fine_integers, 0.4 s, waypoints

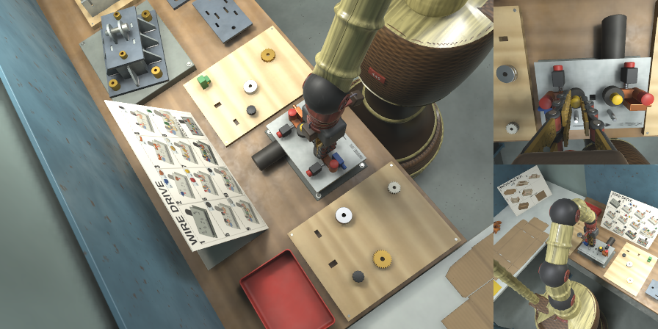R 509 69 92, 0 0 -100, -17 -99 0, 16. Camera 776 287 1007, -11 -33 -94, -72 68 -15
50943,6895,9212,-31293,2640,-7,1560

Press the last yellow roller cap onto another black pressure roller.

50933,6906,8131,-31292,2637,-17,876
